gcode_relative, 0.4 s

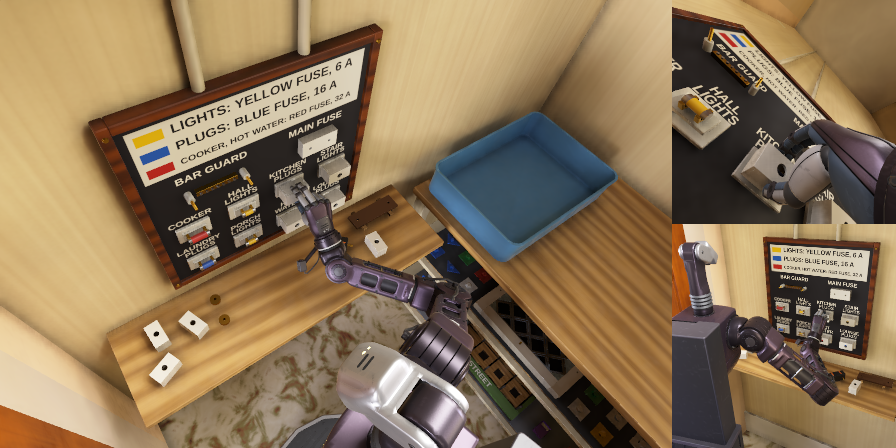R 520 -323 1085, 96 -28 -1, 1 1 100, 29, tips 13 14 105, 21 55 105, 7 55 105, -8 36 47, -18 35 43. Base. Camera 95 136 1906, 31 -46 -83, -76 -65 8

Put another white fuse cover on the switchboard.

G91 G1 X12.3 Y-3.6 Z0.6 A-0.1 B0.4 C0.0 S13.7
M100 (thumb) 0.3 -0.3 -0.2
M100 (middle) 0.1 1.1 0.1
M100 (base) -0.7 0.2 0.0
